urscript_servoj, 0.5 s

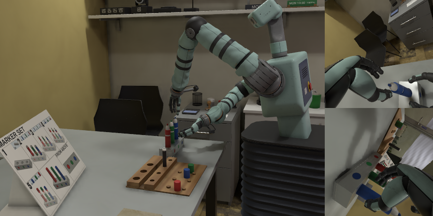R joints 62 39 -82 106 -19 -36 23, 506 44 73, 91 22 -34, -24 97 0, 44, tips 13 11 104, 20 68 105, 6 67 105. L joints 139 35 -144 106 26 -7 124, 533 50 179, 0 0 -100, -77 63 0, 37, tips 13 -15 105, 20 -64 105, 5 -64 105. Torso joints 195. Base. Camera -231 1541 610, 48 -85 -24, -88 -48 -3
servoj([1.0811, 0.6770, -1.4393, 1.8543, -0.3281, -0.6282, 0.4096]) # right
rq_move(116) # right
set_thumb([0.013, 0.011, 0.104]) # right
set_index([0.020, 0.068, 0.105]) # right
set_middle([0.006, 0.067, 0.105]) # right
servoj([2.4266, 0.6095, -2.5191, 1.8585, 0.4563, -0.1147, 2.1710]) # left
rq_move(137) # left
set_thumb([0.013, -0.015, 0.105]) # left
set_index([0.020, -0.064, 0.105]) # left
set_middle([0.005, -0.064, 0.105]) # left
set_torso([0.195])
set_base([0.000, 0.000, 0.0000])

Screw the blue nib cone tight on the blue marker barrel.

servoj([1.0957, 0.6350, -1.4231, 1.7385, -0.3670, -0.5429, 0.4205]) # right
rq_move(117) # right
set_thumb([0.013, 0.012, 0.105]) # right
set_middle([0.005, 0.067, 0.105]) # right
servoj([2.5151, 0.3436, -2.4657, 1.8190, 1.6863, -0.7608, 2.4096]) # left
rq_move(136) # left
set_thumb([0.013, -0.014, 0.105]) # left
set_index([0.020, -0.065, 0.105]) # left
set_middle([0.005, -0.065, 0.105]) # left
set_base([0.000, 0.000, 0.0001])
